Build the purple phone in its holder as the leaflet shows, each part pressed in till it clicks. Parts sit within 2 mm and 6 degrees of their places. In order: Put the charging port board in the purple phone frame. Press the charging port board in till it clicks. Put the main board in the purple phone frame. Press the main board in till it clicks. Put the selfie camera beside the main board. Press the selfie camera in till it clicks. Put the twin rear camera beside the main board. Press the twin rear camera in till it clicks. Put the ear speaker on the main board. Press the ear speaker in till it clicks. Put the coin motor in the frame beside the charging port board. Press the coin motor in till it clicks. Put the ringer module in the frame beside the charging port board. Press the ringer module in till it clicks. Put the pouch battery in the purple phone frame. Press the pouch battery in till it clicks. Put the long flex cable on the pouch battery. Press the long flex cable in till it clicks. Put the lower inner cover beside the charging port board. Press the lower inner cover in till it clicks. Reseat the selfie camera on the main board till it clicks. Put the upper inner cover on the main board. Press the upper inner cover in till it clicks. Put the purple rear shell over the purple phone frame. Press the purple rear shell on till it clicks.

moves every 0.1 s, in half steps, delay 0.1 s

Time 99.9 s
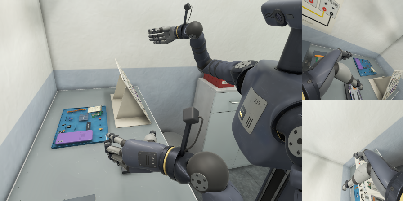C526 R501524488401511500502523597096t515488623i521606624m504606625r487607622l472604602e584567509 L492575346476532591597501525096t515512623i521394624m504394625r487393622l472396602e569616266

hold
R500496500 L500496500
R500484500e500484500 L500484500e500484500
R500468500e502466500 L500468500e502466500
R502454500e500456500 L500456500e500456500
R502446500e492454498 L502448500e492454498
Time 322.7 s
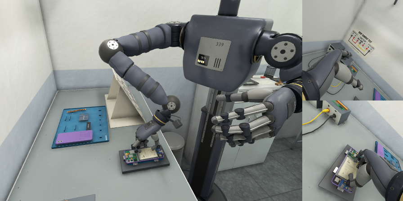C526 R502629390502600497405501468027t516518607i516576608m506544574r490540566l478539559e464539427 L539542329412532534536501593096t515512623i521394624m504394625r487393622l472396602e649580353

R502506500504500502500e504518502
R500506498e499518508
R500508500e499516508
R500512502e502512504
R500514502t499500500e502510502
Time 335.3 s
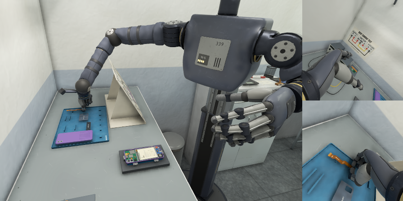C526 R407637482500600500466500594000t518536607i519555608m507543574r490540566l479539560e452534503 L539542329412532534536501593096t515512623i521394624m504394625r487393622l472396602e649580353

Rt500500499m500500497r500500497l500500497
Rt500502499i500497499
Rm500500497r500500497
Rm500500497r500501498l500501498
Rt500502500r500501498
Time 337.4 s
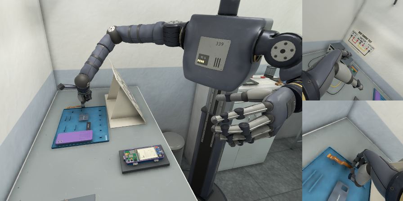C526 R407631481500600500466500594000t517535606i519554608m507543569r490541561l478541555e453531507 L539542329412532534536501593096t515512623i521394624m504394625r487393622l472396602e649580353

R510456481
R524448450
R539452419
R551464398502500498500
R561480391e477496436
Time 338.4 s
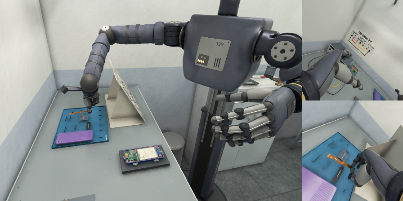C526 R434617440501600501465499594000t517536606i519554608m507543569r490541561l478541555e447531482 L539542329412532534536501593096t515512623i521394624m504394625r487393622l472396602e649580353

R596500414
R599502420500500498500e506516410
R603502424e510502403
R606502431502498498500e519504397
R610504435e524508404
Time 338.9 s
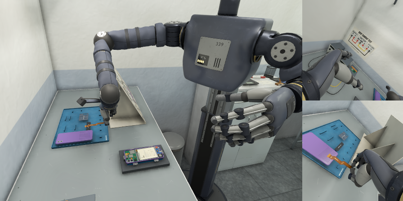C526 R461617418501600502465499593000t517536606i519554608m507543569r490541561l478541555e450535456 L538542329412532534536501593096t515512623i521394624m504394625r487393622l472396602e649580353

R612506439e533504400
R613508441500500498500e540508403
R615512446e548522412
R615516450500500496500e556520412
R610524455e564516413
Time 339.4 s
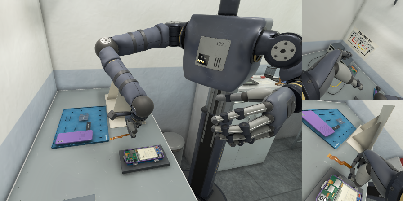C526 R492620402502600503464498593000t517536606i519554608m507543569r490541561l478541555e462539430 L539542329412532534536501593096t515512623i521394624m504394625r487393622l472396602e649580353

R600532460e564526427
R570540474
R537538485
R514524495
hold
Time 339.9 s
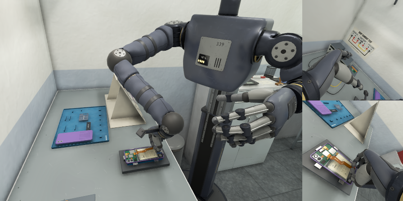C526 R512629394503600503464498593000t517536606i519554608m507543569r490541561l478541555e474546418 L539542329412532534536501593096t515512623i521394624m504394625r487393622l472396602e649580353

hold
R498500500
hold
R498506502500500496500
R498510504503502494500
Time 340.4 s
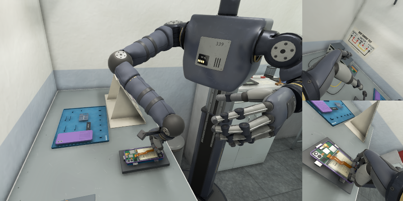C526 R512629394504600503464499593000t517536606i519554608m507543569r490541561l478540555e474546419 L539542329412532534536501593096t515512623i521394624m504394625r487393622l472396602e649580353

R498510502502502496500
R498508500
hold
hold
hold
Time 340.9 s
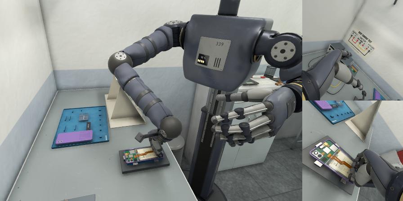C526 R511631394506600504465498594000t517536606i519554608m507543569r490541561l478541555e474547419 L539542329412532534536501593096t515512623i521394624m504394625r487393622l472396602e649580353

R500502498t500503499i500497499
R498502496t500501499i500500499m500500501r500500501l501499501
R497502494t500499500i499504500m500500502r500500502l500500502
R493502491t500497500i499506500r500501503l500500502
R491502493i499506500m499500502r500500503l500500502
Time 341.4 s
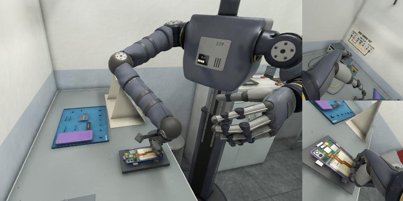C526 R511631393506600504465498594000t517535606i519557607m507543570r490541563l478540557e474547419 L539542329412532534536501593096t515512623i521394624m504394625r487393622l472396602e649580353

R490500499i499505500m499500502
R492500503i499504500m500500502
R494498503m500500502r500499501l500499501
R498494502i500501501m500500502r500499501
R500490500
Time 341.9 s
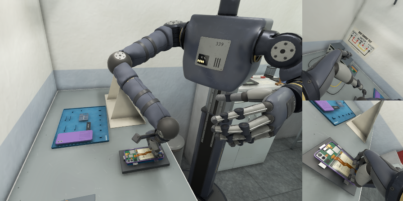C526 R509631393506600504465499594005t517533606i518562607m506543573r490540565l478539559e473546419 L539542329412532534536501593096t515512623i521394624m504394625r487393622l472396602e649580353

R500490500i500499500r500500501l501500501
R500490500
hold
Ri500499500
hold
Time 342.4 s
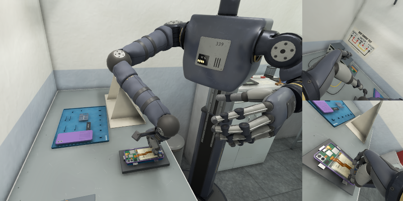C526 R509629393506600504465499593004t517533606i518562608m506543574r490540566l479539560e472545419 L539542329412532534536501593096t515512623i521394624m504394625r487393622l472396602e649580353

hold
R494502497t500504500i500495500
R489502493498500502500
R481504488496500506500i500495500
R475504488495500508500i501495500
